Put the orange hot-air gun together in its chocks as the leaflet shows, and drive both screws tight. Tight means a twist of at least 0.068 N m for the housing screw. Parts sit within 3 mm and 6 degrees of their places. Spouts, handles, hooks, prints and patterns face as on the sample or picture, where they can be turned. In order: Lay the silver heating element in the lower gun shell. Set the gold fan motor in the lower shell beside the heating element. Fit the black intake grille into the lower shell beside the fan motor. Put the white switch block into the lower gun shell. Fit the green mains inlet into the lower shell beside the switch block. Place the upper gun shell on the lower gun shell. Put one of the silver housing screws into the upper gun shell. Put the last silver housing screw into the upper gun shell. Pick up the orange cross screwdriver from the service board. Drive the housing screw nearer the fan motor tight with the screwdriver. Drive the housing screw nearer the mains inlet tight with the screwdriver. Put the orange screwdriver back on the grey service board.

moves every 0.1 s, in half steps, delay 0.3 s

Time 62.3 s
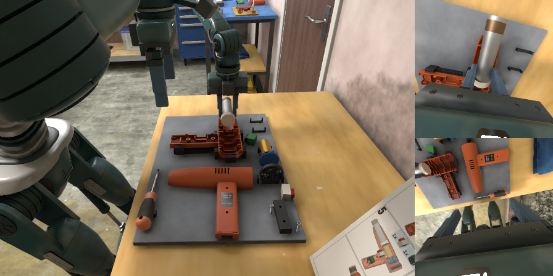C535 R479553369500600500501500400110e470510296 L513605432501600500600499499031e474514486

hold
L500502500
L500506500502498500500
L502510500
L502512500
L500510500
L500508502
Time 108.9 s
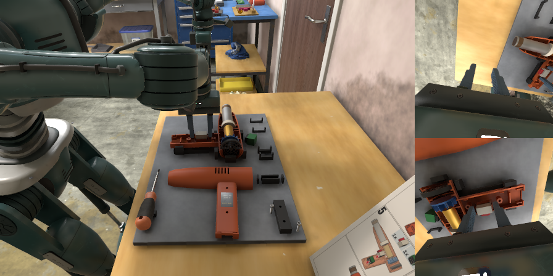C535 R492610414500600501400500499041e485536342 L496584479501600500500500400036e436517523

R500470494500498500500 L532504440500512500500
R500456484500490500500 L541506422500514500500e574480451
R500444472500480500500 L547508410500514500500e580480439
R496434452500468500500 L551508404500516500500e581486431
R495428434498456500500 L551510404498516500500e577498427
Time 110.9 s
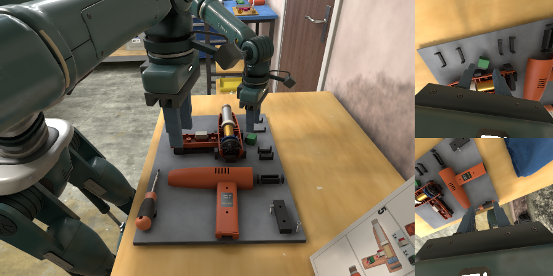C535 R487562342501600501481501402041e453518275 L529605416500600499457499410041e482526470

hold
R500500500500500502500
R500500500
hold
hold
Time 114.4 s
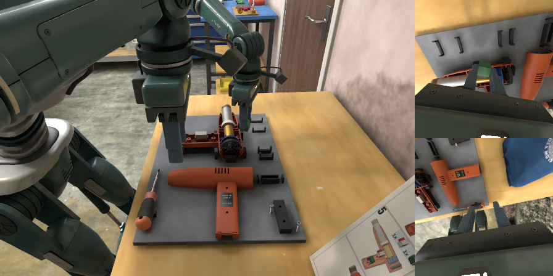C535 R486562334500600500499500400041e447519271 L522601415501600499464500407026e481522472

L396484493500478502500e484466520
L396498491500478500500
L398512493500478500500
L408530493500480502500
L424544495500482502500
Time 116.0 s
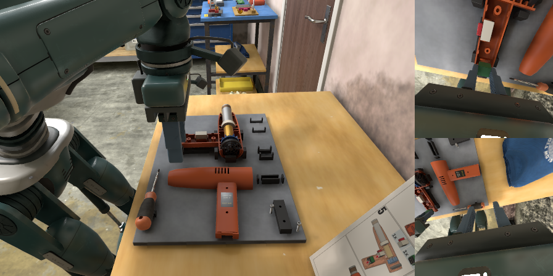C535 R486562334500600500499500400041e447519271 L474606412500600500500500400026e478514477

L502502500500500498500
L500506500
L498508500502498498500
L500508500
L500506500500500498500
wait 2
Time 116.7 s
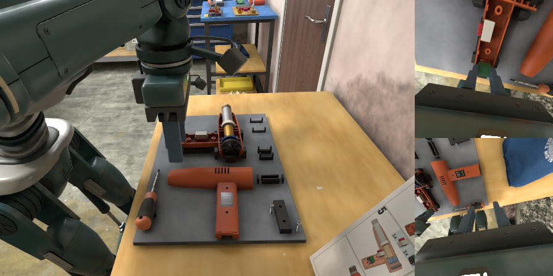C535 R486562334500600500499500400041e447519271 L474607412502600501501501400026e479515477

L500502500
hold
L498504500
L498504500
hold
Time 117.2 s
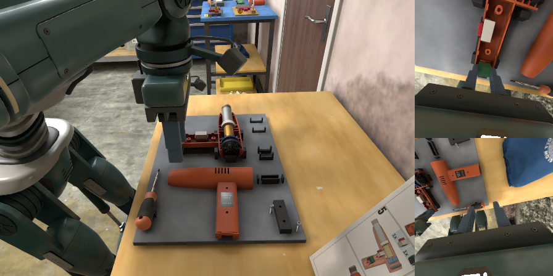C535 R486562334500600500499500400041e447519271 L474608412503600501501500400026e479515476

hold
L500504500
L500508500
L500510500
L500508500
hold
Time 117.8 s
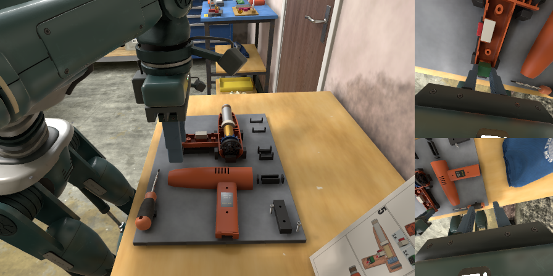C535 R486562334500600500499500400041e447519271 L474609412503600500501500400026e479516476

hold
hold
L500500500500500500510
hold
hold
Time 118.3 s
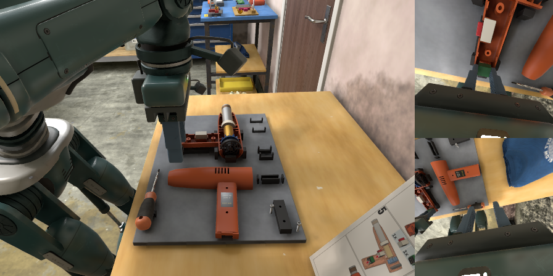C535 R486562334500600500499500400041e447519271 L474611412503600500501500400026e479517476

hold
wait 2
R506506506500510500520 L500496500
R512514514500522500500 L500490500
R520526526500538500500 L500480502
R528538538500554500500 L500470504
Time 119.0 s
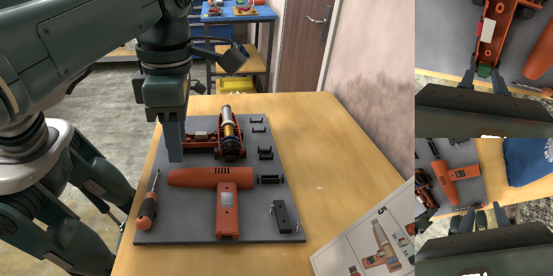C535 R487562335500600500498500400041e447519271 L474611412503600500501500400036e480517476

R534550550500568500500 L504454510
R540558556500576498500 L506440520
R542566560500580498500e556512550 L512426534e464448548
R540570560500580500500 L516416548500500502500e452450564
R538570554500580500500 L520414562
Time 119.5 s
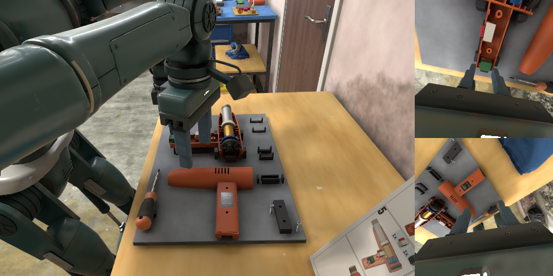C535 R494572344500600500452500412061e456521277 L475602414503600500501500400036e478513479

R536574550500580498500 L521416574
R530576542500574498500 L525422580
R522574532502566498500 L527426584502502502500
R516568520502552498500 L529434588
R510556512500536498500 L527442588500500502500
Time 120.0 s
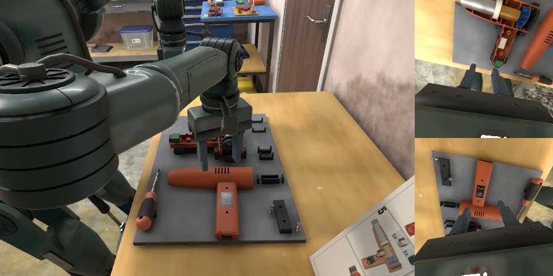C535 R504592360500600500405500470061e470527292 L479579430502600500501500400036e463502498

R506538508500518498500 L525456580
R502524504500506500500 L521472566e460508528
L516486548
L510496530
L506502516
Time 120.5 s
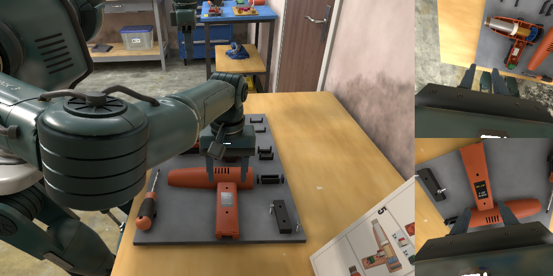C535 R508607364500600500400500506061e475535299 L486563453501600499500499400036e444504515

R500500500
L500500500
hold
L500500500500502500500
hold
hold
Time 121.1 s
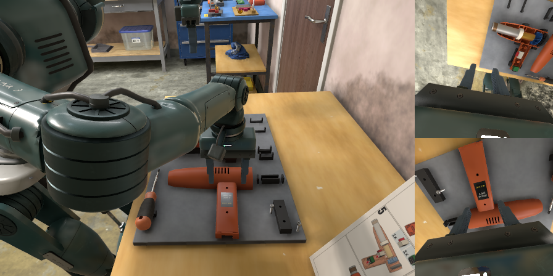C535 R508608364500600500400500506061e475536299 L488562459500600500500500400036e440505518

R498512500
R498526500
R498538500502500500500
R500544500
R500536498
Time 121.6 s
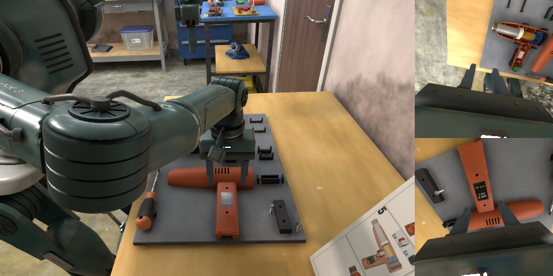C535 R507610364500600500400500506061e475536299 L488562459500600500499500400036e440505518

R500520500
R500510500
hold
hold
hold
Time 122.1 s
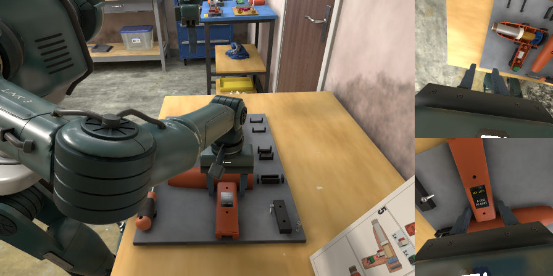C535 R507619364500600501400500506061e474541300 L488562459500600500499500400036e440505518

R500498500500500500475
hold
hold
hold
hold
hold
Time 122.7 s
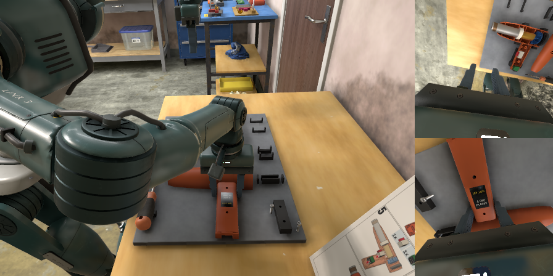C535 R507619364500600501400500506046e474541300 L488562459500600500499500400036e440505518

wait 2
R500496500
R500492500
R500482502
R500474504500504500500
R498464510500512500500
R496456520500522500500e508476508
R494452536500536500500e514474520
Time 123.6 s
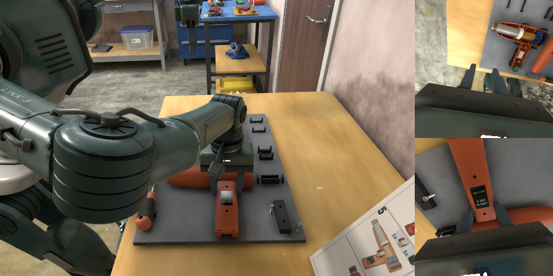C535 R507617364500600501400500506046e474540300 L488562459500600500499500400036e440505518

R492454552500550502500
R487458570500562502500
R485464582500570500500
R483470590500574500500
R483476596500574500500
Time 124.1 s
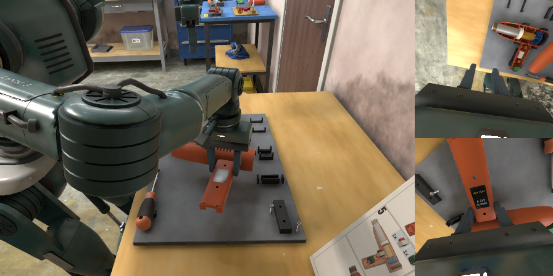C535 R506605372500600501406500533046e477535304 L488562459500600500499500400036e440505518

R483486594500574500500
R485492588500572500500
R485502576502568498500
R488512562500562498500
R492518544500548500500 L500500498
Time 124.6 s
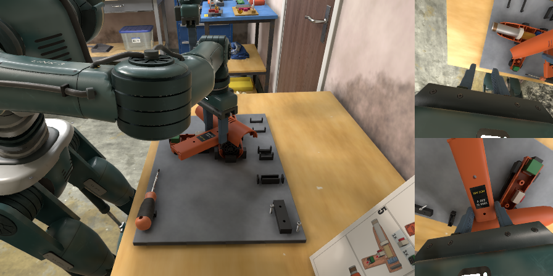C535 R501598399500600500454500589046e484534329 L488562459500600500499500400036e440505518

R496520530502532500500
R498518516502518500500
R498514506
R500506502500502500500
hold
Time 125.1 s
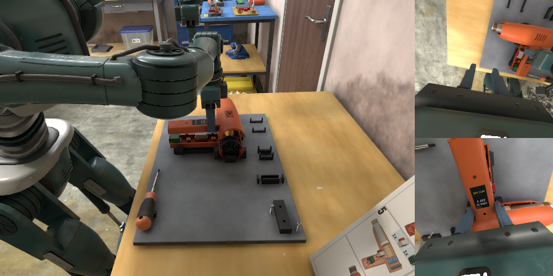C535 R499601412500600500496500600046e485537339 L488562459500600500499500400036e440505518

hold
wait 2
R500504498
R500508498
R500514498
R500516500
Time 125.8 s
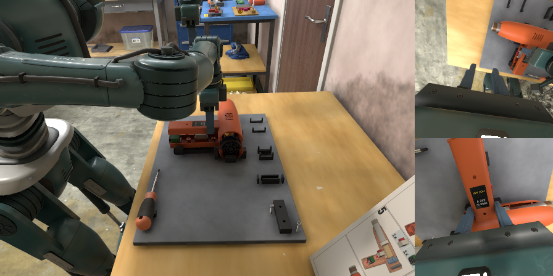C535 R499603413500600500500500600046e484538340 L488562459500600500499500400036e440505518

R500514500
R500510500
R500506500
R500504502
R500504502
